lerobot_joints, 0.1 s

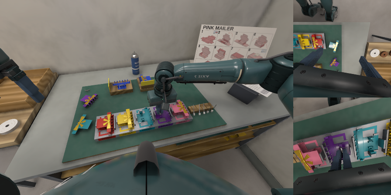R joints 91 25 -101 102 -91 80 -116, 425 -63 892, 0 0 -100, -23 97 0, 7. L joints 3 113 18 123 121 -94 38, 309 342 1105, 0 0 -100, 0 100 0, 110. Torso joints 379. Base. Head 0 46. Camera 110 0 1308, 70 0 -72, 0 -100 0
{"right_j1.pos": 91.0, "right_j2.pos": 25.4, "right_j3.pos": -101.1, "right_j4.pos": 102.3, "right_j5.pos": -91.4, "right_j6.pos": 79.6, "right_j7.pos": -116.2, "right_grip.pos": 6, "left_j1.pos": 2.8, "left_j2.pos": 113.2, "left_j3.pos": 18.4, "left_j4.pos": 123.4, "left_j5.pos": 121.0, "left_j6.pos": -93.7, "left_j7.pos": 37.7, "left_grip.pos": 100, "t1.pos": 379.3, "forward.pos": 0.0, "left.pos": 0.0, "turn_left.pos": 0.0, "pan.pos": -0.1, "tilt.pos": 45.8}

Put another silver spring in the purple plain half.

{"right_j1.pos": 91.1, "right_j2.pos": 25.4, "right_j3.pos": -101.1, "right_j4.pos": 102.3, "right_j5.pos": -91.4, "right_j6.pos": 79.7, "right_j7.pos": -116.2, "right_grip.pos": 20, "left_j1.pos": 2.8, "left_j2.pos": 113.2, "left_j3.pos": 18.4, "left_j4.pos": 123.4, "left_j5.pos": 121.0, "left_j6.pos": -93.7, "left_j7.pos": 37.7, "left_grip.pos": 100, "t1.pos": 379.3, "forward.pos": 0.0, "left.pos": 0.0, "turn_left.pos": 0.0, "pan.pos": 0.0, "tilt.pos": 45.8}
